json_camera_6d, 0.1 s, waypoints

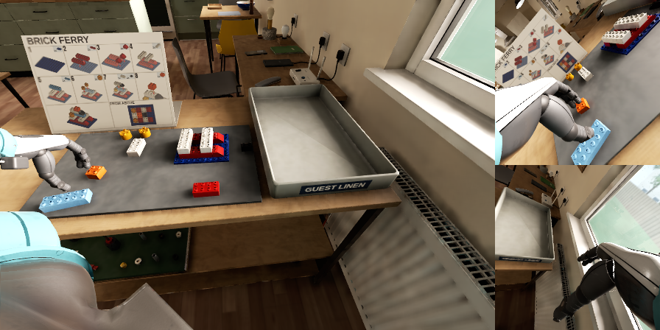R 284 -40 148, 0 70 71, 56 -59 58, 96, tips 15 -12 123, 21 106 124, 4 106 125. L -404 22 470, 0 70 72, -1 72 -70, 55, tips 15 -12 124, 21 -82 126, 4 -82 125. Base. Camera 427, 0 -70 -71
{"right": {"position": [0.284, -0.040, 0.148], "rotation": [-0.826, -0.402, 0.396, 0.564, -0.588, 0.580], "gripper": 0.096, "thumb": [0.015, -0.012, 0.123], "index": [0.021, 0.106, 0.124], "middle": [0.004, 0.106, 0.125]}, "left": {"position": [-0.404, 0.022, 0.470], "rotation": [1.000, 0.008, -0.012, -0.014, 0.717, -0.697], "gripper": 0.055, "thumb": [0.015, -0.012, 0.124], "index": [0.021, -0.082, 0.126], "middle": [0.004, -0.082, 0.125]}, "base": [0.000, 0.000, 0.000]}

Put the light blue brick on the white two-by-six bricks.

{"right": {"position": [0.284, -0.040, 0.148], "rotation": [-0.826, -0.402, 0.396, 0.564, -0.588, 0.580], "gripper": 0.096, "thumb": [0.015, -0.012, 0.123], "index": [0.021, 0.106, 0.124], "middle": [0.004, 0.106, 0.125]}, "left": {"position": [-0.419, 0.033, 0.464], "rotation": [0.996, -0.066, 0.066, 0.093, 0.711, -0.697], "gripper": 0.055, "thumb": [0.015, -0.012, 0.124], "index": [0.021, -0.082, 0.126], "middle": [0.004, -0.082, 0.125]}, "base": [0.000, 0.000, 0.000]}
